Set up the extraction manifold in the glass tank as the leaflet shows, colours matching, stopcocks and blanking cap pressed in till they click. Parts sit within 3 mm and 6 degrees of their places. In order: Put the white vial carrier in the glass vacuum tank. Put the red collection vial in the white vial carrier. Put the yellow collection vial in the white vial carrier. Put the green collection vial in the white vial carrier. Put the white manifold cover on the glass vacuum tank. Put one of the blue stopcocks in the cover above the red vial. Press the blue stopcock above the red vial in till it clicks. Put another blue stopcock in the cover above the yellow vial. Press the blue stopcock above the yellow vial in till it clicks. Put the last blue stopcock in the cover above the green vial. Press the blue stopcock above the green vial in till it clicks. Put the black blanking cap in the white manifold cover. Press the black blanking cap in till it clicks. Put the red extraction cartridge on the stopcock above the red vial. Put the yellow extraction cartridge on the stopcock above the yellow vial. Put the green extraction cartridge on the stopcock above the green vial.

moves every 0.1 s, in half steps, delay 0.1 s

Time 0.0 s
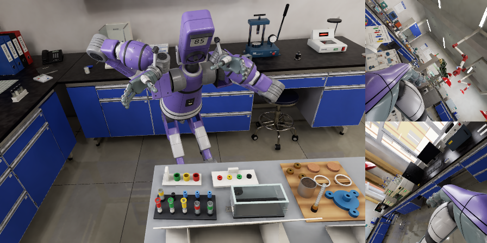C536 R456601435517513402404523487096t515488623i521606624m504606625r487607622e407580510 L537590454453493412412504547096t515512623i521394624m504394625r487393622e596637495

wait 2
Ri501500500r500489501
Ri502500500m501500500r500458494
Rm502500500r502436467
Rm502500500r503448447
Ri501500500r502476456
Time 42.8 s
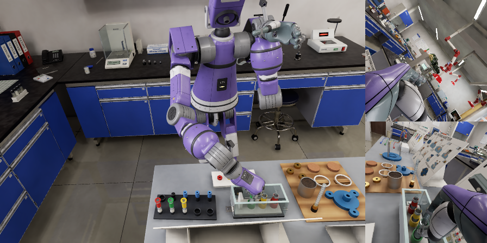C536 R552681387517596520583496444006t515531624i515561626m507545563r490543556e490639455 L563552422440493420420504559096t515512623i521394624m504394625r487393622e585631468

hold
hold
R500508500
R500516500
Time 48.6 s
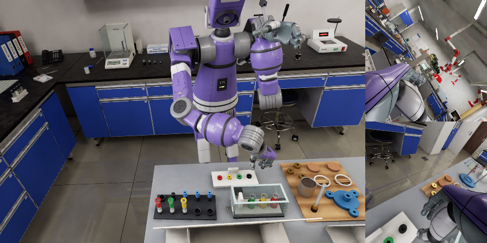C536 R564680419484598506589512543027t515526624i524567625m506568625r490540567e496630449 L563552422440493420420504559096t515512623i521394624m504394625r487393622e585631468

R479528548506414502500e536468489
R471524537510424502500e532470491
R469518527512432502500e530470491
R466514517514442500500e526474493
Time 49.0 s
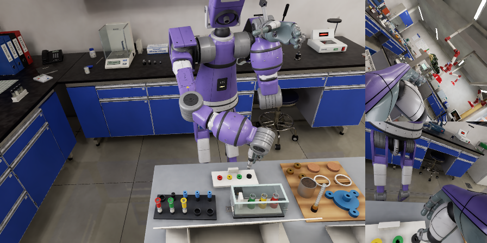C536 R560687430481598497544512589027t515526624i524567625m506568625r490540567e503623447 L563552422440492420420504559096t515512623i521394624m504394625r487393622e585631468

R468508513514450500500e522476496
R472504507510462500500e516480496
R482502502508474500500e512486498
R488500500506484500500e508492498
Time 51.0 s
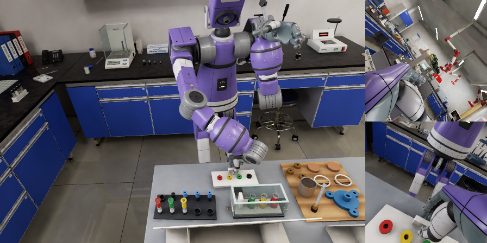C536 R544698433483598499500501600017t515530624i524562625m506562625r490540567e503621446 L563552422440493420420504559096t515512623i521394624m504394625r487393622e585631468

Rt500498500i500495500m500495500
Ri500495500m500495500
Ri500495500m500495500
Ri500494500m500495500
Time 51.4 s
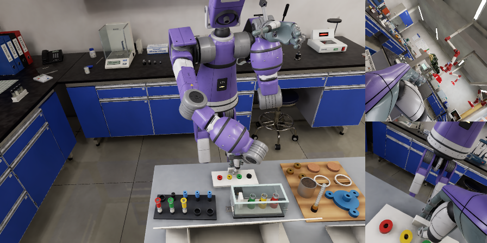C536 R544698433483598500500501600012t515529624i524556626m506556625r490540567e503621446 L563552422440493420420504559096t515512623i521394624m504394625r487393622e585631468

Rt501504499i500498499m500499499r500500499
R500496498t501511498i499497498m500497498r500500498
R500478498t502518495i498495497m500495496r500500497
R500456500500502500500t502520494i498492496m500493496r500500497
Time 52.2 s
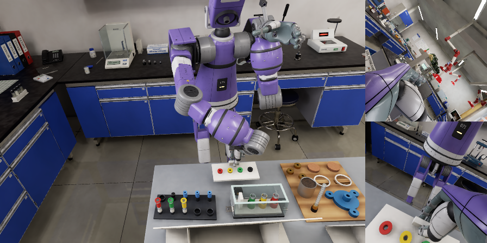C536 R544684433483599500503501600007t515531625i524553625m506553625r490540562e498612443 L563552422440492420420504559096t515512623i521394624m504394625r487393622e585631468

R504456498500536500500
R506468496500538500500t502520493r500501497
R506480498500538500500
R506486498500536500500
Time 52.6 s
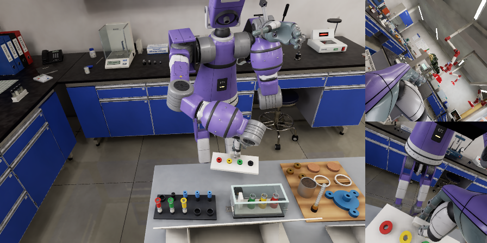C536 R545673432483599504528501596007t515531625i524553625m506553625r490541559e491607442 L563552422440493420420504559096t515512623i521394624m504394625r487393622e585631468

R506488498500536498500m500492496r500501498
R504490496500538498500e468492503
R504494498500536500500
R504494498498538500500
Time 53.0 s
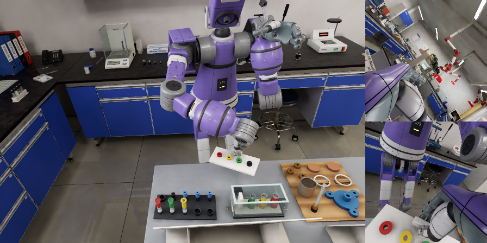C536 R547670432486599509553500585007t514531625i524553625m506553625r490542556e484607443 L563552422440493420420504559096t515512623i521394624m504394625r487393622e585631468

R506498498498538500500
R504498496500536500500
R504498496500536498500
R506498494498538498500e468492507
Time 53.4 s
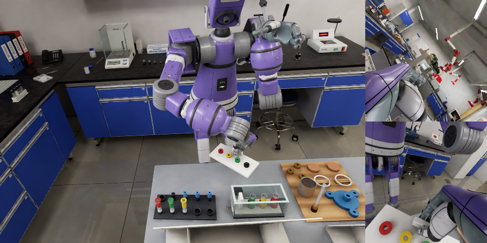C536 R548670431488599512575501567007t514531625i524553625m506553625r490542556e477607444 L563552422440493420420504559096t515512623i521394624m504394625r487393622e585631468

R504496492498536500500
R504496490500536500500
R504498490500538500500
R504498488500538500500
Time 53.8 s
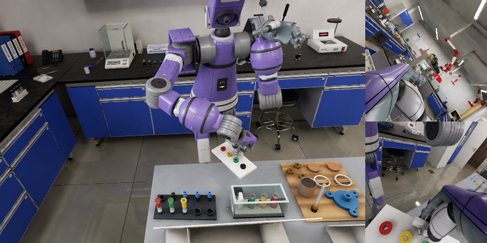C536 R549669430492599514590501544007t514531625i524553625m506553625r490542556e471605446 L563552422440492420420504559096t515512623i521394624m504394625r487393622e585631468

R506498486498536500500
R506498484498536500500e482486504
R504498482500538500500e484484504
R504496480500538500500e484484504
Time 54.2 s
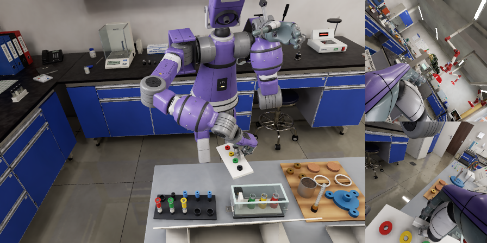C536 R550669427496599515599501516007t514531625i524553625m506553625r490542556e466604447 L563552422440493420420504559096t515512623i521394624m504394625r487393622e585631468

R504496478498536500500e488484504
R504498478498536500500e492484502
R503498474498538500500e494480500
R505500474500536500500
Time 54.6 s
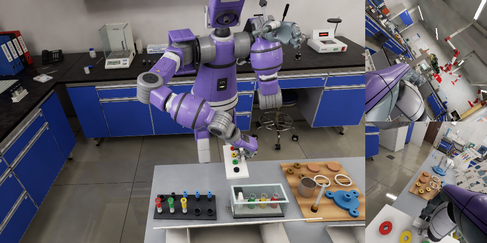C536 R551669422501599515599501488007t514531625i524553625m506553625r490542556e464600448 L563552422440492420420504559096t515512623i521394624m504394625r487393622e585631468

R505496470500538500500
R505494470500538500500
R503498470500536502500
R503498468498536502500
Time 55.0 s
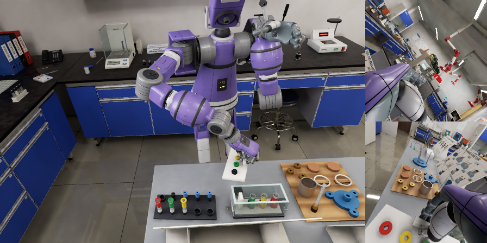C536 R552669416505599514592501460007t514531625i524553625m506553625r490542556e464597447 L563552422440492420420504559096t515512623i521394624m504394625r487393622e585631468

R505496464498538500500e518476494
R505496462500538500500e520480494
R503498460500538500500e520488494
R503500460500538502500
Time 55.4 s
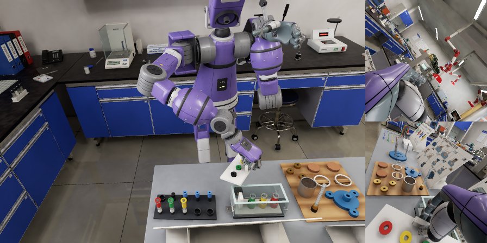C536 R553668408509599512577501437007t514531625i524553625m506553625r490542556e467592446 L563552422440492420420504559096t515512623i521394624m504394625r487393622e585631468

R505496458500538502500
R505496458498538500500
R505498460498538500500
R505498460500536502500
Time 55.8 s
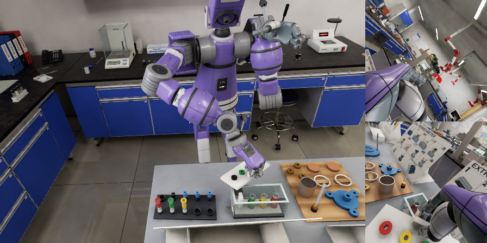C536 R554668399511599509557501418007t514531625i524553625m506553625r490542556e472592445 L563552422441493420420504559096t515512623i521394624m504394625r487393622e585631468

R505498458500538502500
R505498458500538500500
R503498458500538500500e538502493
R503498460498536502500t503521493i498492497m499493497r500501500e542500493
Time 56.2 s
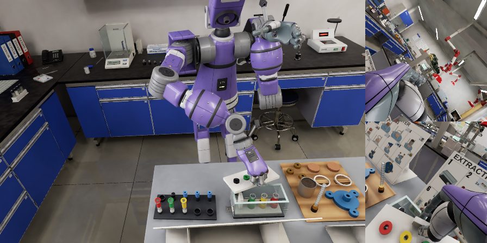C536 R555668389513599506531501405007t514531625i524553625m506553625r490542556e478594443 L563552422441493420420504559096t515512623i521394624m504394625r487393622e585631468

R505498462498534502500e542504493
R505504464500532500500e540510493
R503506472500526500500
R502510484498516500500
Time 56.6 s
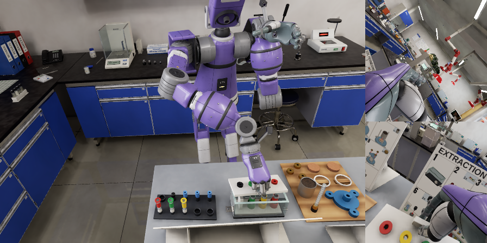C536 R556669380513599502505501400007t515531625i524553626m506553625r490543556e487595442 L563552422441493420420504559096t515512623i521394624m504394625r487393622e585631468

R500508492
hold
R500500500500500502500
hold
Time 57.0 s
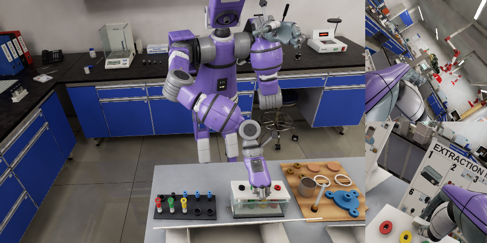C536 R557670378514599500498500400007t515531625i524553626m506553625r490543556e490597441 L563552422440492420420504559096t515512623i521394624m504394625r487393622e585631468

hold
R500504500502500498500
R498510500
R498514502
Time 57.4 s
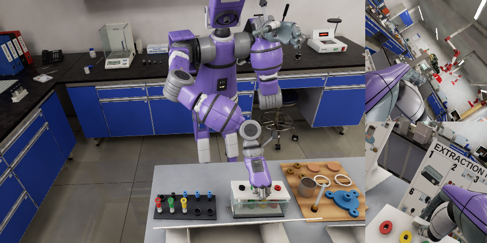C536 R557671378513599500498501400007t515531625i524553626m506553625r490543556e491597441 L563552422440492420420504559096t515512623i521394624m504394625r487393622e585631468

R500512502502498500500
R506506500
R508502500502500498500
R504502502500500494500
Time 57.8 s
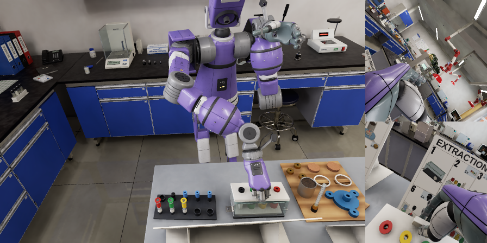C536 R557673378514599502499502400007t515531624i524553626m506554625r490543556e491599441 L563552422440493420420504559096t515512623i521394624m504394625r487393622e585631468

R498504504500500492500
R496502506502500494500
R498502508
R500504504508500500500
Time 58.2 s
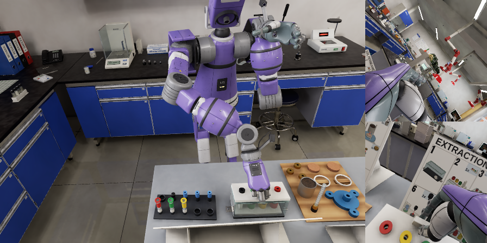C536 R557674379518598502498502400007t515531624i524553626m506554625r490543556e489600442 L563552422440493420420504559096t515512623i521394624m504394625r487393622e585631468

R500508498512500500500
R500510496514500500500
R498508496514500500500
hold
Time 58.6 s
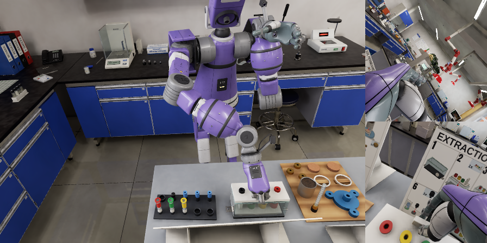C536 R557676379518598509498509400007t515532624i524553626m506554625r490543556e491601441 L563552421440493420420504559096t515512623i521394624m504394625r487393622e585631468

R500500500
hold
hold
R500502500t501510497i499495498m500496498
R500504500t500499500i500499500m500499500
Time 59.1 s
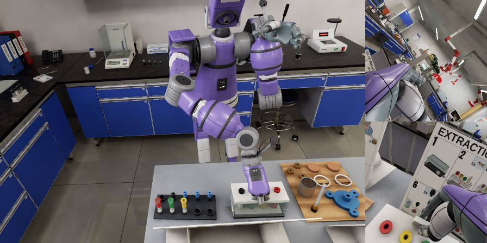C536 R557676378518598512498513401007t515532624i524553626m506554626r490543556e492602442 L563552422440493420420504559096t515512623i521394624m504394625r487393622e585631468

Ri500501500m500501500
Rt500499500i500502500m500502500
Rt500499500i500503500m500503500
R500502502t500498500i500503500m500504500
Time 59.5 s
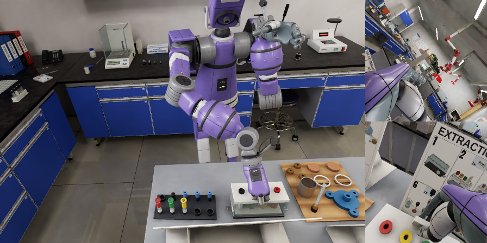C536 R557677378518598512498513401011t515529625i524555626m506555625r490543556e492602442 L563552422440493420420504559096t515512623i521394624m504394625r487393622e585631468

Rt500493500i500512500m500513501r500498504
Rt500495499i500510499m500514500r500499505
Rt501499500m500509500r500499505
R498496500t501503500m500502500r500499506
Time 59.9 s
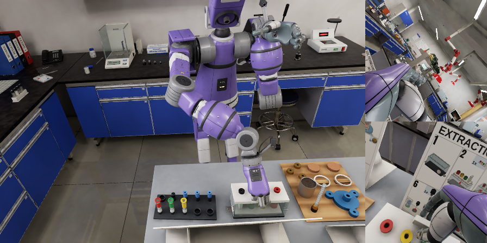C536 R557677379518598512498513401027t514524624i524565625m506567625r490542560e492603442 L563552422440493420420504559096t515512623i521394624m504394625r487393622e585631468

R494486500m500498500r500499505
R486476500t500502500r500499504e484478500
R474468503
R466468507
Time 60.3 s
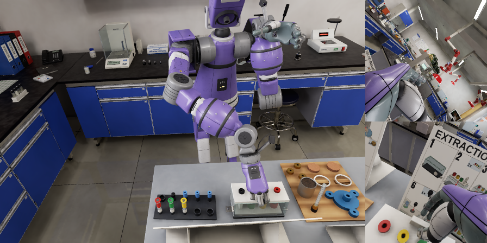C536 R555673379518598512498513401024t515527624i524567625m506567625r490540565e490600441 L563552422440492420420504559096t515512623i521394624m504394625r487393622e585631468

R470480509
R476490509
R488496506
R496498502
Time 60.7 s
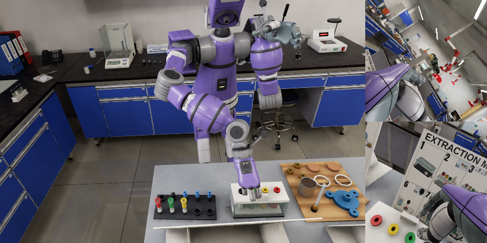C536 R549670381518598512498513401024t515527624i524567625m506566625r490540566e483597442 L563552422440493420420504559096t515512623i521394624m504394625r487393622e585631468

R500500500
hold
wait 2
Rt500498500i500502501m500499499
Rt500490502i499513503m500491494
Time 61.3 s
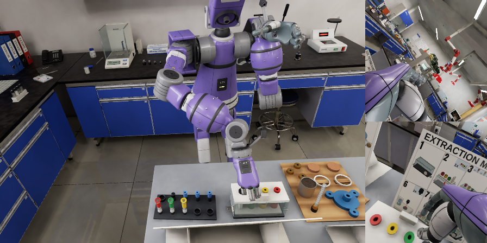C536 R549669381518598512498513401024t515527624i524567625m506566625r490540566e482596442 L563552422440493420420504559096t515512623i521394624m504394625r487393622e585631468

Rt500476502i496524502m499479475
Rt500467499i492533498m500479460
Rt500471497i493526496m500488463
Rt500482496i495516496m501496476
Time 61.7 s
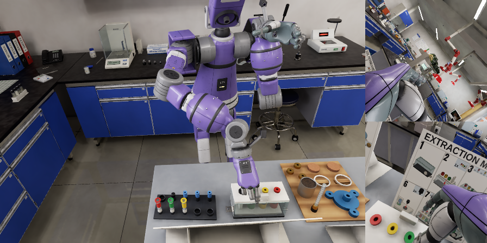C536 R549669381518598512498513401047t515506627i520590627m505546601r490540566e482596442 L563552422440493420420504559096t515512623i521394624m504394625r487393622e585631468

hold
Rt500497499m501500494
hold
Rm500501498
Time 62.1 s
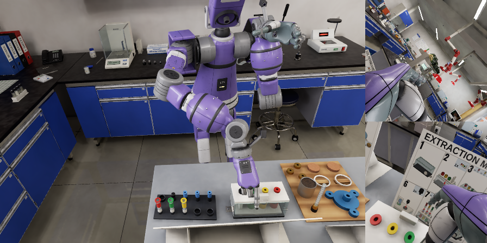C536 R549669381518598512498513401071t515488623i515606624m506543577r490540566e482596442 L563552422440493420420504559096t515512623i521394624m504394625r487393622e585631468

hold
hold
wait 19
R500486500t500507502i500492502
R500470500t500513502i500486502
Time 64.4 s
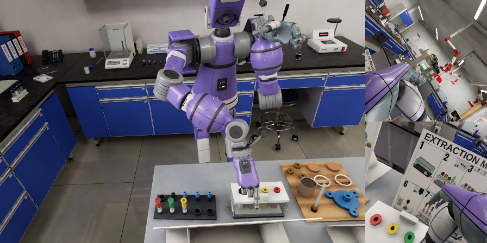C536 R549669381518598512498513401072t515488623i515606624m506543575r490540566e482596442 L563552422440493420420504559096t515512623i521394624m504394625r487393622e585631468

R500454500t500516501i500483501
R500448500t500512500i500487500e494468502
R500452500t500509500i500489500
R498466500t500511500i500487500
